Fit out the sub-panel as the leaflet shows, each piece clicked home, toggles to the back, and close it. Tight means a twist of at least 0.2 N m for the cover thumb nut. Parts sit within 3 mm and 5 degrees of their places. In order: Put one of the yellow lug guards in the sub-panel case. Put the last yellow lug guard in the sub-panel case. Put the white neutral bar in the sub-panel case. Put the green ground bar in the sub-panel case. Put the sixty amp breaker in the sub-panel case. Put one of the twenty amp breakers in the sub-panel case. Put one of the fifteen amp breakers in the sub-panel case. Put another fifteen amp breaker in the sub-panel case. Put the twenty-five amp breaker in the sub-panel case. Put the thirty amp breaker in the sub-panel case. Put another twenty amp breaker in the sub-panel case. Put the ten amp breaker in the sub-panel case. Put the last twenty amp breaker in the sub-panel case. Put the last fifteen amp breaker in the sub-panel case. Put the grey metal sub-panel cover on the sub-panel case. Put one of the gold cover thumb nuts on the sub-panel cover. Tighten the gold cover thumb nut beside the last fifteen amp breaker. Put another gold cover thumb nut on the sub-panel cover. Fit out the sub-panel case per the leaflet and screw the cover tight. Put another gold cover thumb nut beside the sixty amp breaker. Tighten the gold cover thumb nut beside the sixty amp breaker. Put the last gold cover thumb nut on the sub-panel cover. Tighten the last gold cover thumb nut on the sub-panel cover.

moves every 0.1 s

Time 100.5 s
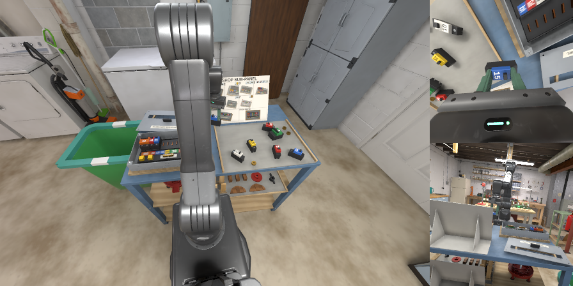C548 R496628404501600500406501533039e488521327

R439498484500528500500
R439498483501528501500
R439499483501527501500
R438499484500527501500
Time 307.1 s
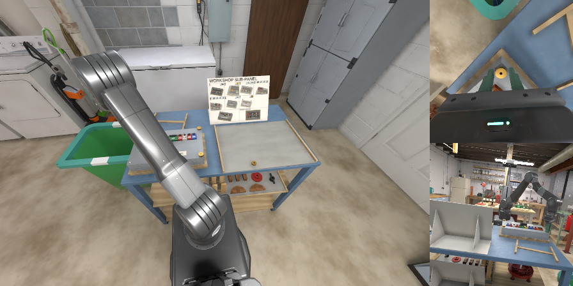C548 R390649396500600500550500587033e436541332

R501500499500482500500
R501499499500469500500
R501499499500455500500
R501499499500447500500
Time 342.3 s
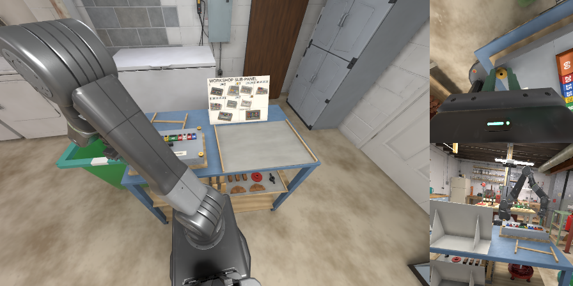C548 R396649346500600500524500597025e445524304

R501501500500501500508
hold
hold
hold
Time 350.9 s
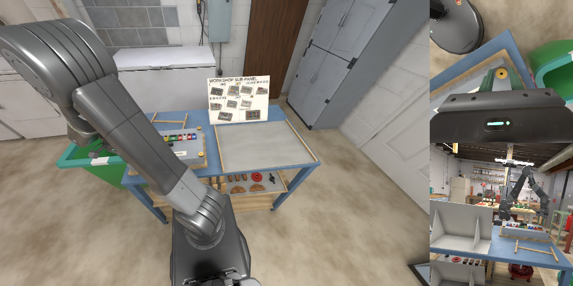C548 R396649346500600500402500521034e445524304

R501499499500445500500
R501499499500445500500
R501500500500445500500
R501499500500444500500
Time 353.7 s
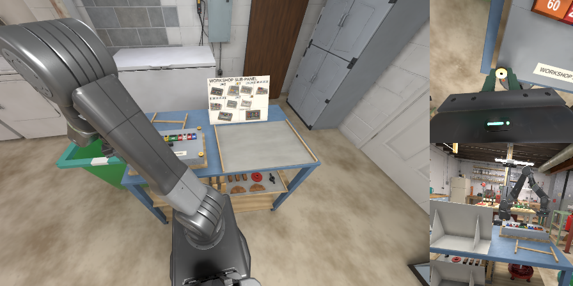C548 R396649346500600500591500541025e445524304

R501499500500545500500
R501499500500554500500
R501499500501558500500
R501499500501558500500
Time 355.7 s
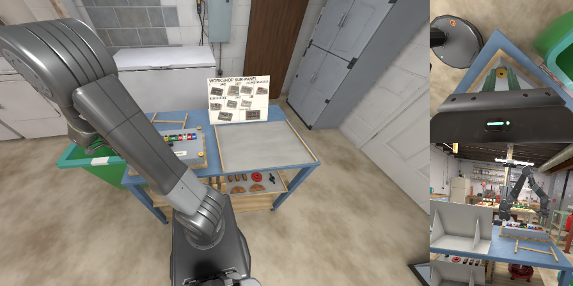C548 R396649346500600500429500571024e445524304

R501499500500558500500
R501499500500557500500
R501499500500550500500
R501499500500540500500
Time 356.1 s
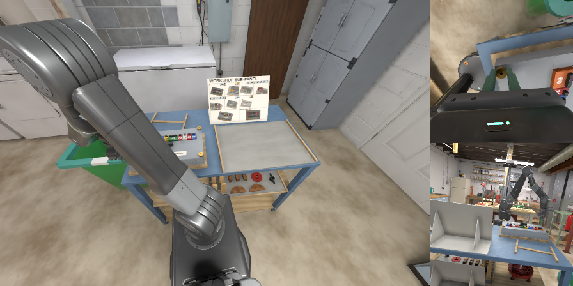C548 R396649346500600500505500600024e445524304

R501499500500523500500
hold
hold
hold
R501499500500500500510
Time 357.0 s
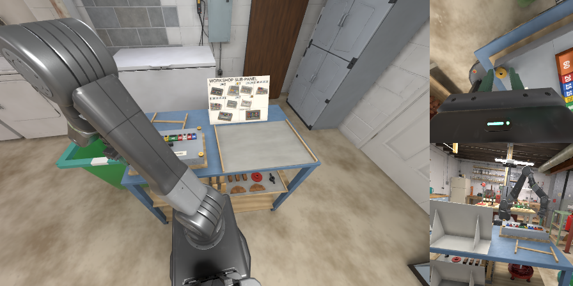C548 R396649346500600500525500597034e445524304

R501500499500483500500
R501500500500468500500
R501499500500455500500
R501499500500447500500
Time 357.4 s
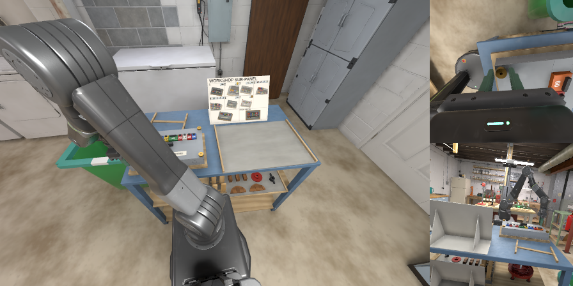C548 R396649346500600500480500598033e445524304

R501499499500445500500
R501500499500445500500
R501499500500445500500
R501499500500444500500
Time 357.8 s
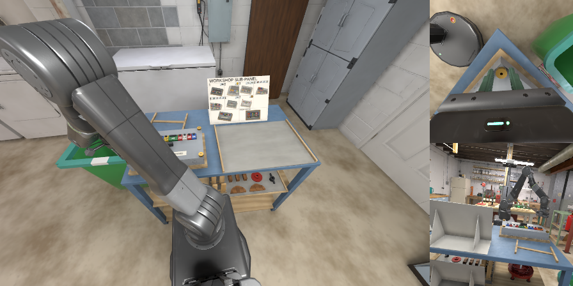C548 R396649346500600500414500550033e445524304

R501499500500444500500
R501500499500445500500
R501500500499445500500
R501499500499445500500
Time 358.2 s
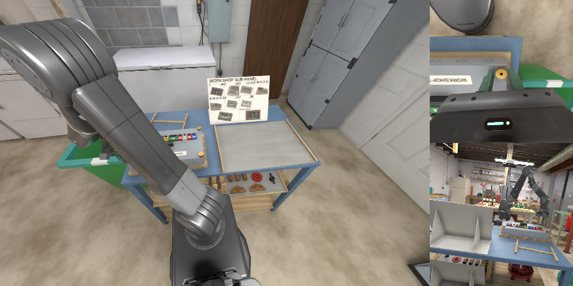C548 R396649346500600500405500468033e445524304

R501499500500445500500
R501499499500444500500
R501500499500444500500
R501500500500445500500
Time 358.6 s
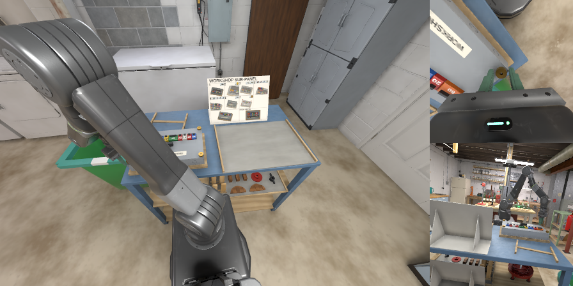C548 R396649346500600500461500408033e445524304

R501499500500445500500
R501499500500445500500
R501499500500445500500
R501499500500444500500
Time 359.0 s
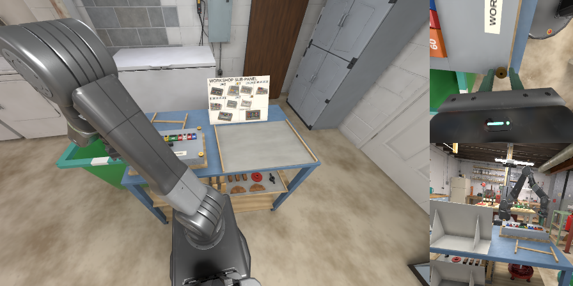C548 R396649346500600500543500410033e445524304

R501499499500444501500
R501500499500445501500
R502500500500445500500
R501499500500445500500
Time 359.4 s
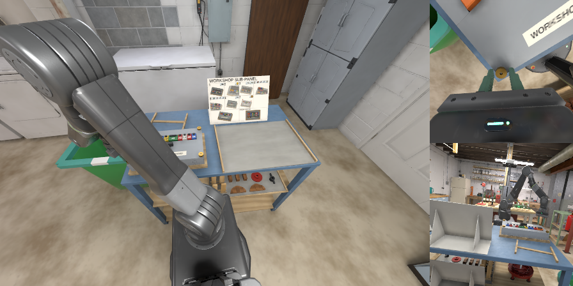C548 R396649346500600500596500472033e445524304

R501499500500445500500
R501499500500451500500
R501500499500462500500
R501500499500476500481
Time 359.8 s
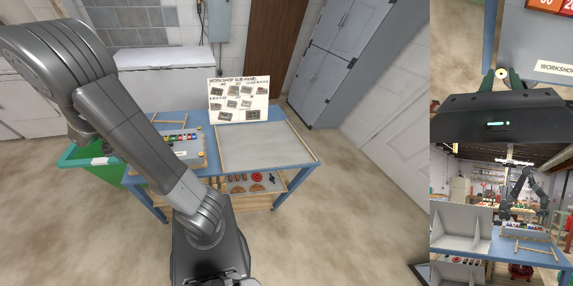C548 R396649346500600500590500543033e445524304

R501499500500490500500
R501499500
hold
hold
hold
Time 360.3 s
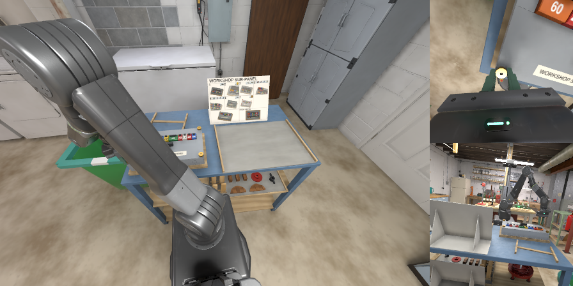C548 R396649346500600500586500551024e445524304

R501499500500506500500
R501499500500517500500
R501499500500531500500
R501499500500545500500
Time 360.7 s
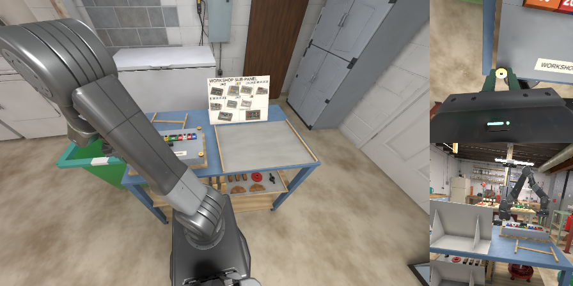C548 R396649346500600500596500527024e445524304

R501499500500553500500
R501499500501555500500
R501499500501555500500
R501499500500556500500
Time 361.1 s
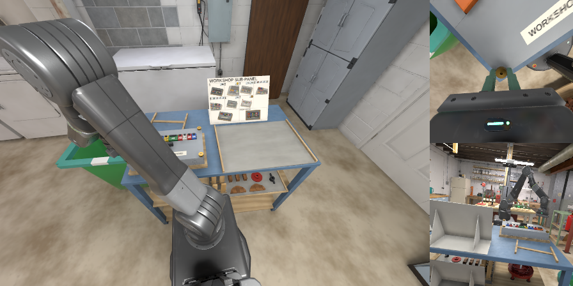C548 R396649346500600500585500448024e445524304

R502499500500556500500
R502499500500555500500
R502499500500555500500
R502499500500556500500
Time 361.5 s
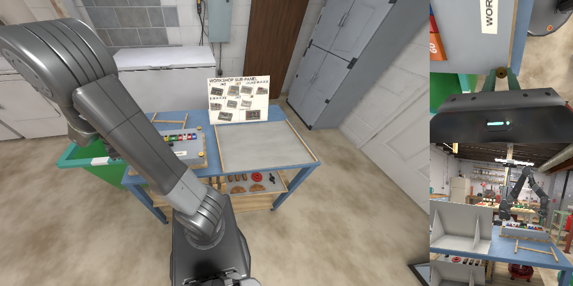C548 R396649346500600500517500401024e445524304

R502499500500556500500
R502499500500555500500
R502499500500555499500
R502499500500556499500
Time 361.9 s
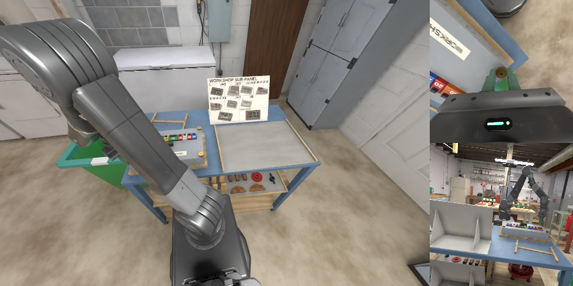C548 R396649346500600500437500422024e445524304

R502499499501556500500
R502499499501555500500
R502499499500555500500
R502499499500555500500
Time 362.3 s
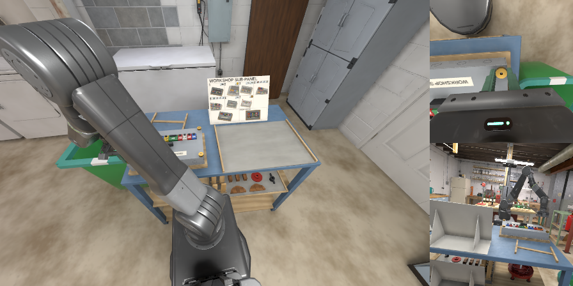C548 R396650346500600500400500495024e445524304

R501499499500555500500
R501499499500556500500
R501499500500556500500
R501499500500555500500
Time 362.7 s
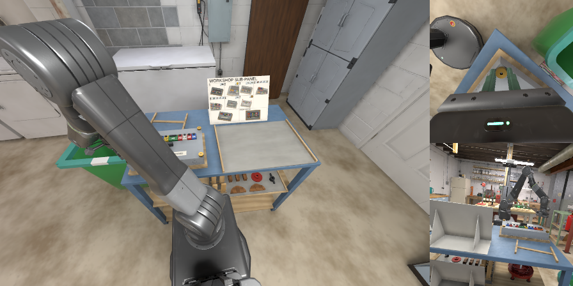C548 R396650346500600500430500572024e445524304

R501499500500555500500
R501499500500556500500
R501499500500549500500
R501499500500538500500
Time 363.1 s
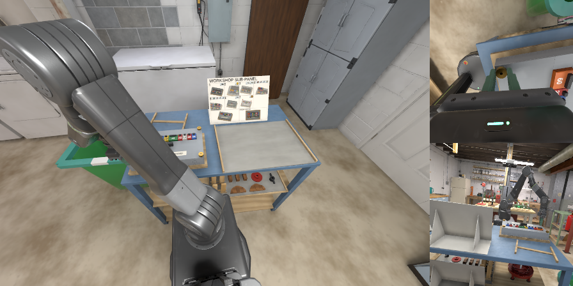C548 R396650346500600500503500600024e445524304

R501499500500524500500
R501499500500510500500
hold
hold
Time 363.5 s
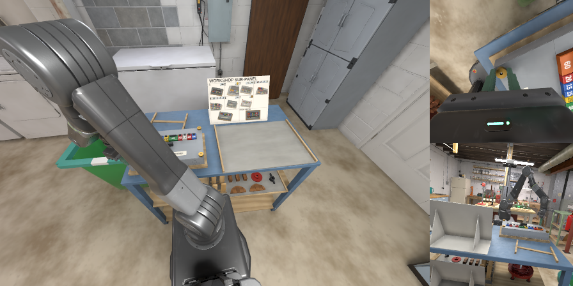C548 R396650346500600500525500597024e445524304

R501499500500500500510
R501499500500500500509
hold
hold
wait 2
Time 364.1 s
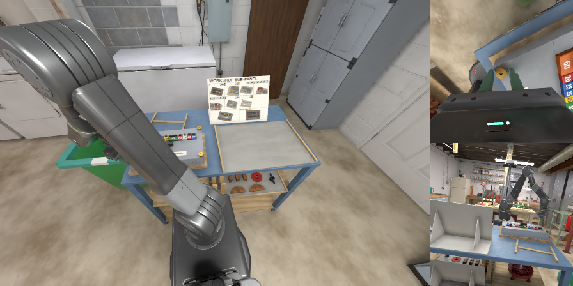C548 R396649346500600500525500597033e445524304

R501500499500498500500
R501500499500488500500
R501499500500476500500
R501499500500461500500
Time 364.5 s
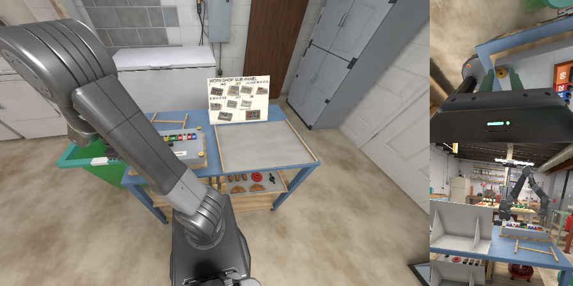C548 R396649346501600500499500600033e445524304

R501499500500449501500
R501500499500445501500
R501500499500444500500
R501499500500444500500
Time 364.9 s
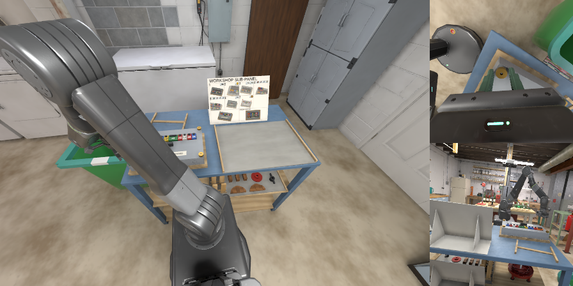C548 R396650346500600500425500566033e445524304

R501499500500444500500
R501499500500444500500
R501500499500444500500
R501500500500444500500
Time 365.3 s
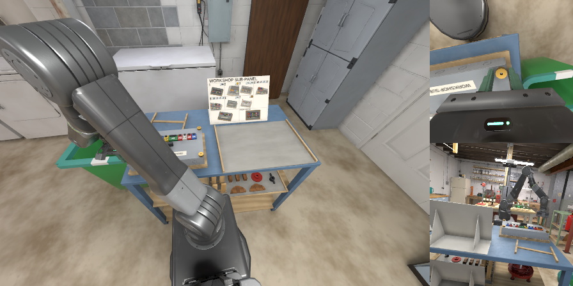C548 R396650346500600500401500486033e445524304

R501499500500444499500
R501499500500444499500
R501499499500444500500
R501499499500444500500
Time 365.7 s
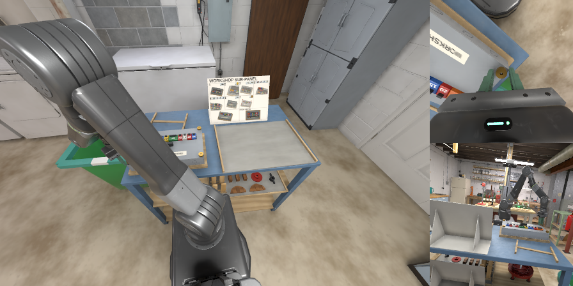C548 R396649346500600500445500416033e445524304

R501499500500444500500
R501500500499444500500
R501500500499444500500
R501499500500444500500
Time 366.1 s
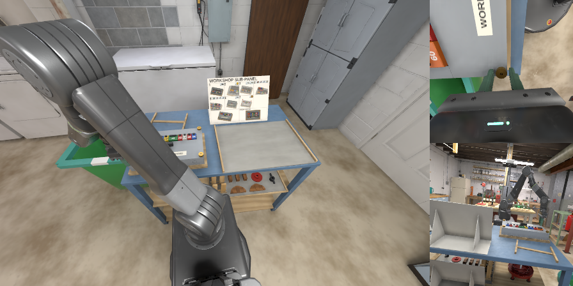C548 R396650346500600500527500404033e445524304

R501499500500444500500
R501499499500444500500
R501500499500446501500
R501499500500455501500
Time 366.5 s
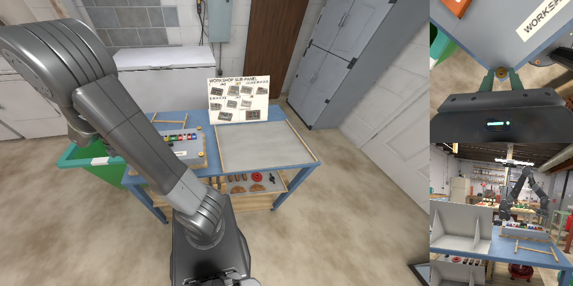C548 R396650346500600500589500454033e445524304

R501499500500468500481
R501499500500483500500
hold
hold
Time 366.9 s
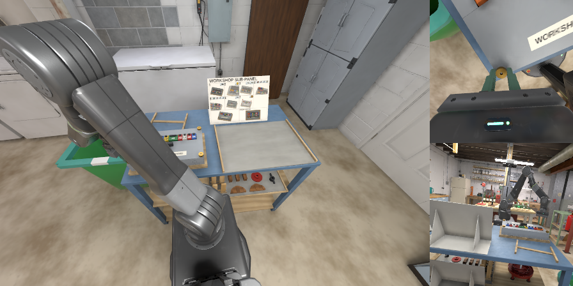C548 R396649346500600500597500475024e445524304

R501500500500502500500
R501500500500512500500
R501500500500526500500
R501500500501541500500
